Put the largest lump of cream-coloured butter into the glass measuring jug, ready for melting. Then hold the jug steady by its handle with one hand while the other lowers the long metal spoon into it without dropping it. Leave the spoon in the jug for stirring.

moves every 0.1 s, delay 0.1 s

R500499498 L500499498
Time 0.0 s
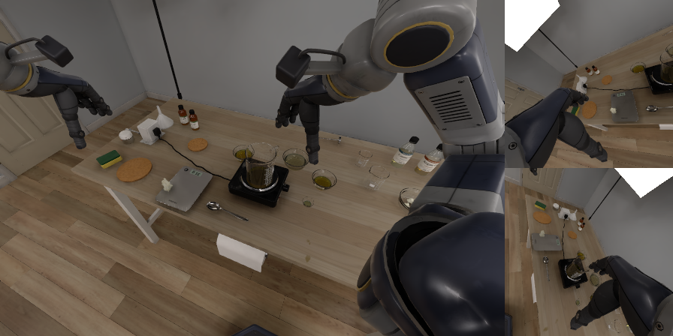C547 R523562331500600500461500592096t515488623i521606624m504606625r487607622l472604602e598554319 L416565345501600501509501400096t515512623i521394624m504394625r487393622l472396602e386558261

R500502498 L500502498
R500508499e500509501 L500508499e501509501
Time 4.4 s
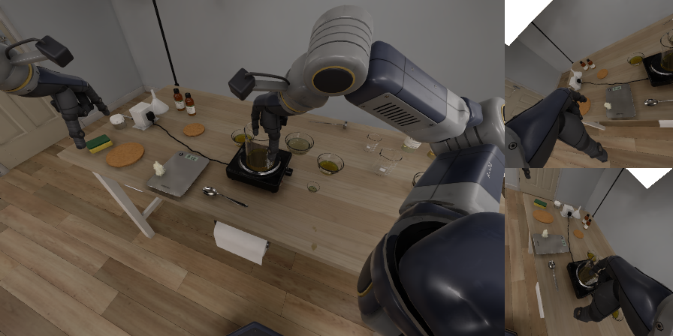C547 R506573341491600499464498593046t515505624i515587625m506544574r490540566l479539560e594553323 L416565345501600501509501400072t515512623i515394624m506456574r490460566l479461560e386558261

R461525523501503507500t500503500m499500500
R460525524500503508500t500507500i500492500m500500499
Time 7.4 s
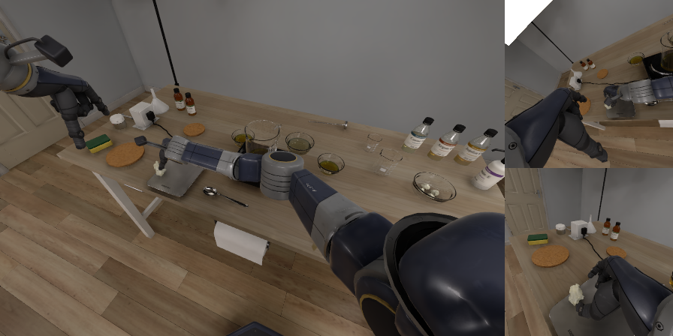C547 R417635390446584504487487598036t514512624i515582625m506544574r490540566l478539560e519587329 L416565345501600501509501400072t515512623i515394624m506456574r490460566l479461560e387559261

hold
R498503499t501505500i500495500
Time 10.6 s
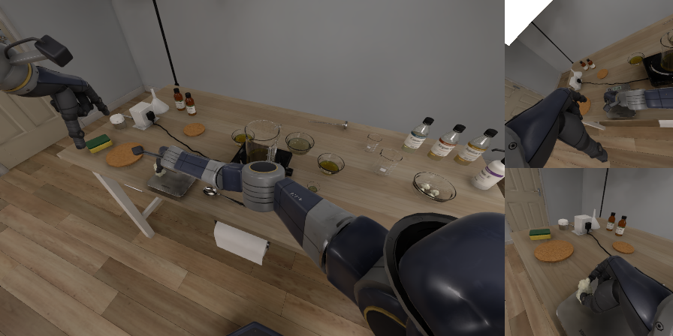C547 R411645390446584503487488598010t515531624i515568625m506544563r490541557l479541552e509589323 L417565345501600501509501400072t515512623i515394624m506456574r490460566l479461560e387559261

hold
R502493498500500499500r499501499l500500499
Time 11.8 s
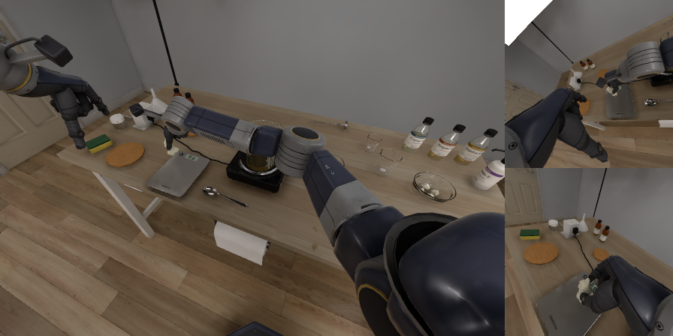C547 R432613389463593498486496599010t515531624i515568625m506545562r490542556l478542551e528575336 L417565344501600501509501400072t515512623i515394624m506456574r490460566l479461560e387559261

R539464498497499494500
R539465499497499494500
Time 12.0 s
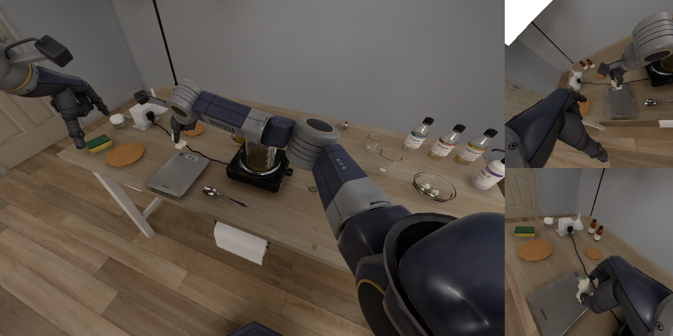C547 R441605389467594496486499599010t515531624i515568625m506545562r490542556l478542551e534571338 L417565344501600501509501400072t515512623i515394624m506456574r490460566l479461560e387559261

R540466499497500493500e521479503
R542469498497500493500e523479502
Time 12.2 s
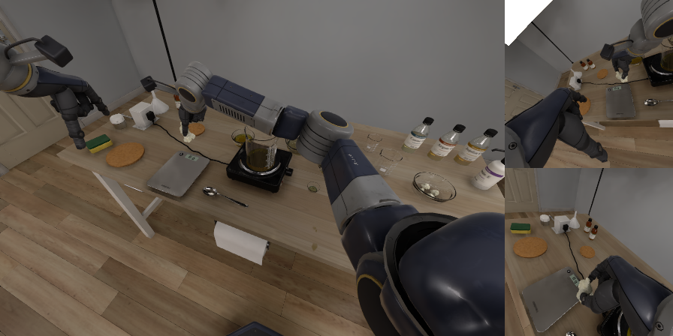C547 R450597389472596494485502599010t515531624i515568625m506545562r490542556l478542551e540568339 L417565345501600501509501400072t515512623i515394624m506456574r490460566l479461560e387559261

R544474498498499493500e526483500
R547480499498499494500
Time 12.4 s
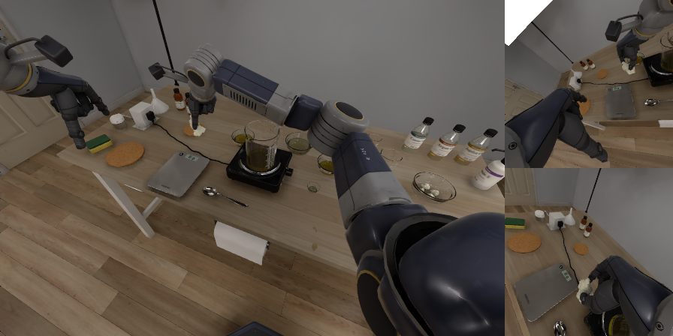C547 R459591389477597493485504599010t515531624i515568625m506545562r490542556l478542551e545563339 L417565345501600501509501400072t515512623i515394624m506456574r490460566l479461560e387559261

R549484499497500494500
R550485499497500494500
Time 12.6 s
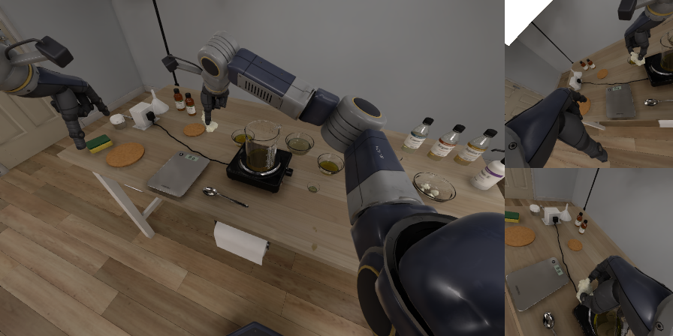C547 R470587389482598491485506599010t515531624i515568625m506545562r490542556l478542551e552560339 L417565345501600501509501400072t515512623i515394624m506456574r490460566l479461560e387559261

R550486498498500494500e528491495
R550488498498500494500e529491493
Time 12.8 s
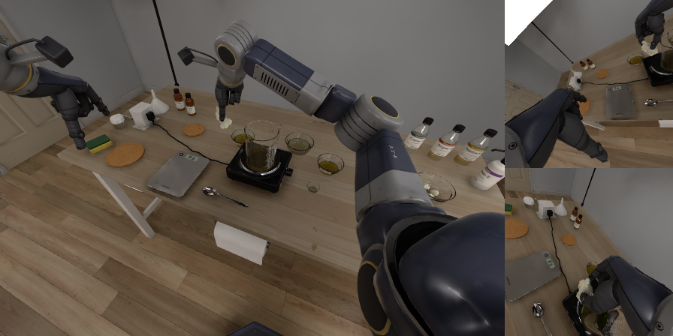C547 R481584389486598489486509599010t515531624i515568625m506545562r490542556l478542551e559559338 L416565345501600501509501400072t515512623i515394624m506456574r490460566l479461560e386559261

R549490498498500494500e527492492
R544494498498499495500
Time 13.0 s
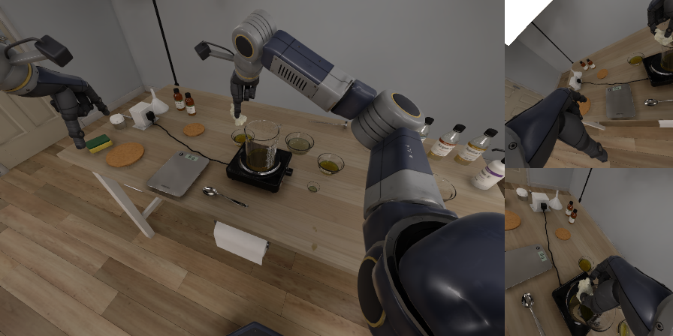C547 R492582389491599488486510598010t515531624i515568625m506545562r490542556l478542551e566557337 L416565345501600501509501400072t515512623i515394624m506456574r490460566l479461560e386558261

R536497499498499496500
R525501499
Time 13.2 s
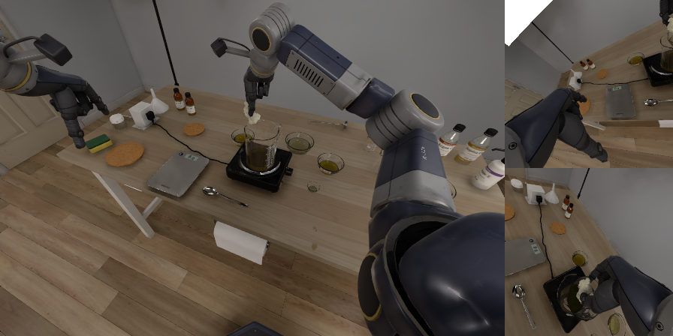C547 R502580389494599487486512598010t515531624i515568625m506545562r490542556l478542551e572556335 L416565345501600501509501400072t515512623i515394624m506456574r490460566l479461560e386558261

R515503499
R506502498
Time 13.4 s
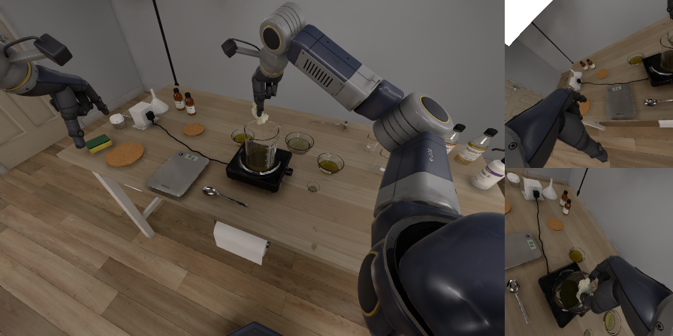C547 R507581389495599486486513598010t515531624i515568625m506545562r490542556l478542551e576556333 L416565345501600501509501400072t515512623i515394624m506456574r490460566l479461560e386558261

hold
hold
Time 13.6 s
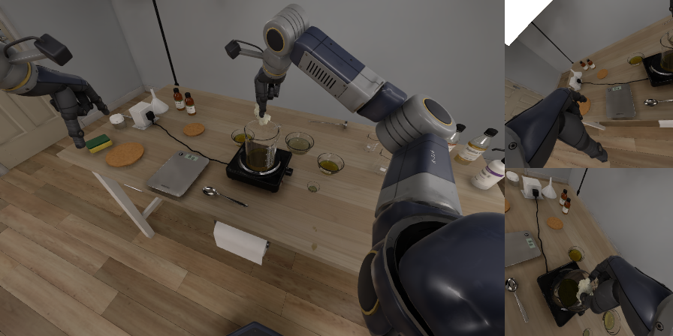C547 R508581389495599486486513598010t515531624i515568625m506545562r490542556l478542551e577557333 L416565345501600501509501400072t515512623i515394624m506456574r490460566l479461560e386558261

R500499499
R500500499
R500505500501500499500
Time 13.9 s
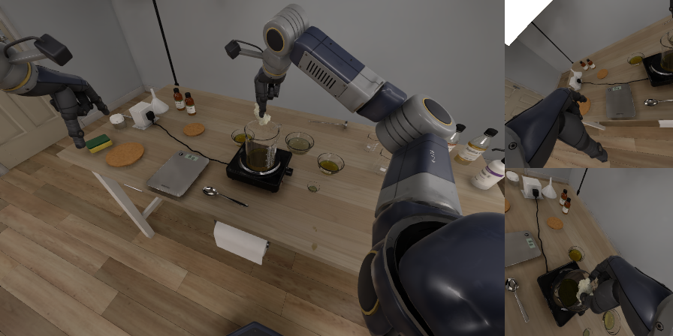C547 R508581389495599486486513598010t515531624i515568625m506545562r490542556l478542551e577557333 L416565345501600501509501400072t515512623i515394624m506456574r490460566l479461560e386558261

R500512500501500497500t499507498r500501500
R501522501502500496500
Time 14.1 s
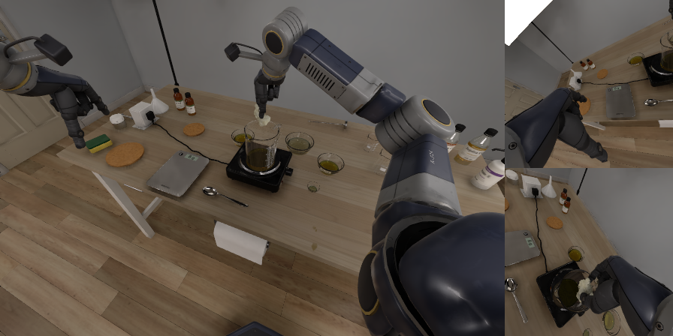C547 R508583389497599487486513598010t515531624i515568625m506545562r490542556l478542551e577557333 L416565345501600501509501400072t515512623i515394624m506456574r490460566l479461560e386558261

R501530502503500495500e501509500
R501533502503500495500
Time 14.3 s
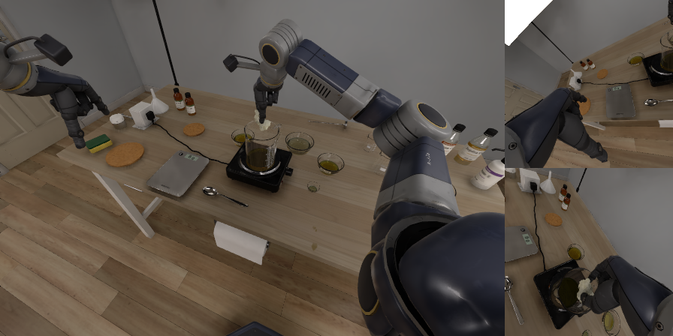C547 R508589390500599488486512598010t514531624i515568625m506545562r490543556l478542551e577560333 L416565345501600501509501400072t515512623i515394624m506456574r490460566l479461560e386558261

R500533501502500497500
R500532499
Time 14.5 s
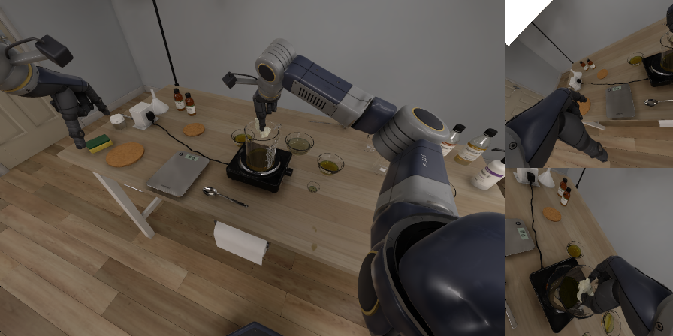C547 R508597391503599490487510599010t514531624i515568625m506545562r490543556l478542551e578562333 L416565345501600501509501400072t515512623i515394624m506456574r490460566l479461560e386559261

R501528499
R501523499501500500500
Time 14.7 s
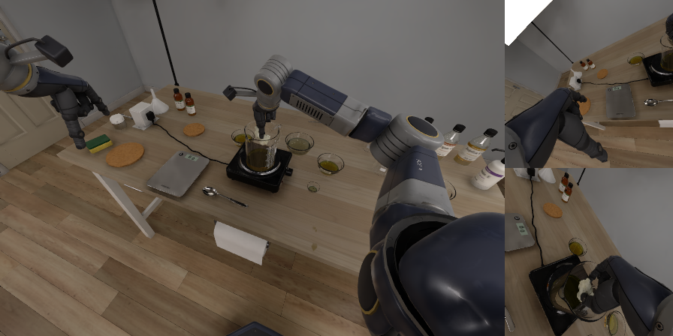C547 R508604391504599490487510599010t514531624i515568625m506545562r490543556l478542551e578566333 L416565345501600501509501400072t515512623i515394624m506456574r490460566l479461560e386559261

R500519499t501505499i501494499e500509499
R500512499t500502500i500498500e499504500
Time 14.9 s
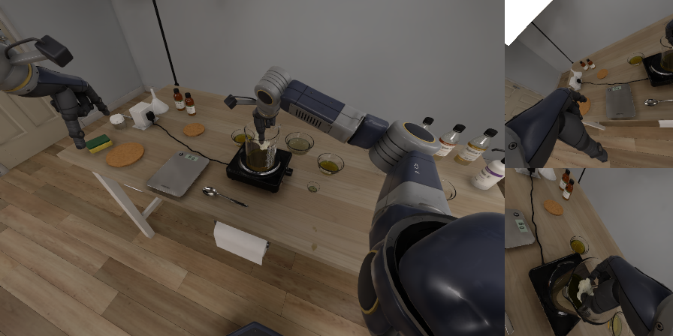C547 R508609391504600491487509599010t514531624i515568625m506545562r490543556l478542551e578570332 L416565345501600501509501400072t515512623i515394624m506456574r490460566l479461560e386559261

R500507498t500499500i500501500
Rt500498500i500502500
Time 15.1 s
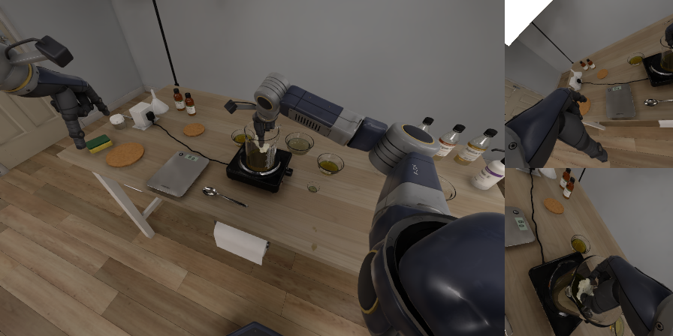C547 R508612391504600491487509599011t514530624i515568625m506545562r490543556l478542551e579571332 L416565345501600501509501400072t515512623i515394624m506456574r490460566l479461560e386559261

Rt500497500i500503500
Rt500495500m500500502r500499501l500499501
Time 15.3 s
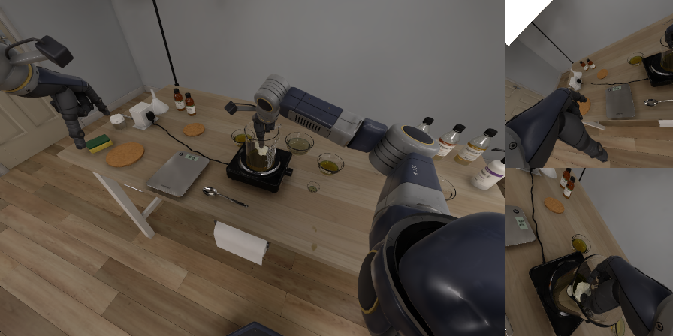C547 R508612391504600491487509599013t514529624i515569625m506545562r490543556l478542551e579571332 L416565345501600501509501400072t515512623i515394624m506456574r490460566l479461560e386559261

Rt501495500i500501500m500499506r500499504
Rm500498507l500499504
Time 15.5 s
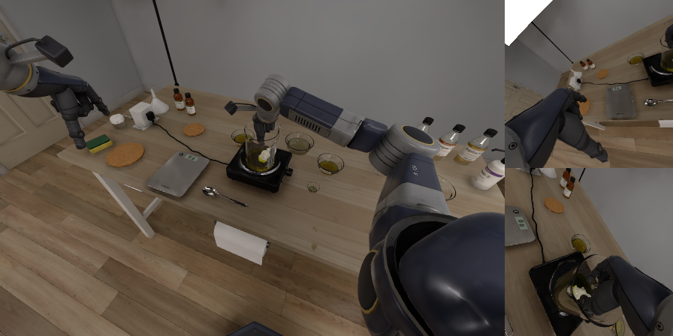C547 R508612391504600491487509599017t514526624i515571625m506545564r490542557l478541551e579571332 L416565345501600501509501400072t515512623i515394624m506456574r490460566l479461560e386559261

Rt501498500m500499507r500499507l501499503
Rm500500505l501499506
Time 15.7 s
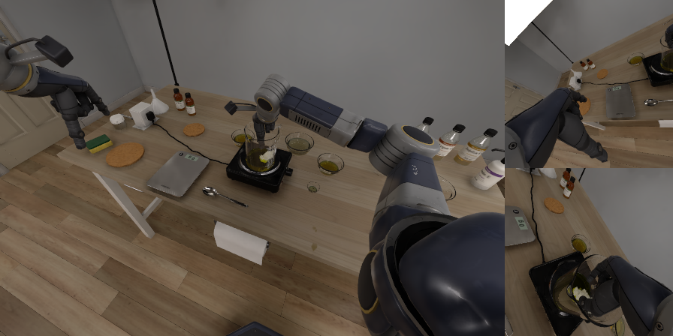C547 R508612391504600491487509599018t514524624i515571625m506543569r490542560l478540553e579571332 L416565345501600501509501400072t515512623i515394624m506456574r490460566l479461560e386559261

Rr500499505
R500500499m500500502r500500502l500499504
